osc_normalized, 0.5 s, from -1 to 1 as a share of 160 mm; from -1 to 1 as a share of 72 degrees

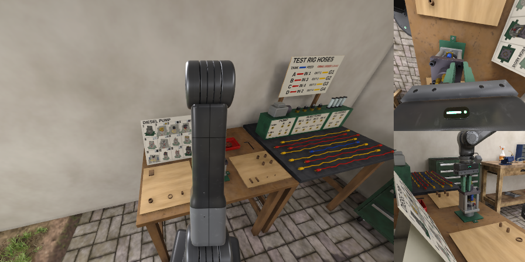R 509 3 160, 0 0 -100, 83 56 0, 19. Base. Camera -80 11 700, 83 11 -55, 13 -99 0

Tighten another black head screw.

[-0.001, 0.000, 0.000, 0.000, 0.000, 0.507, 0.66, 0.000, 0.000, 0.000]
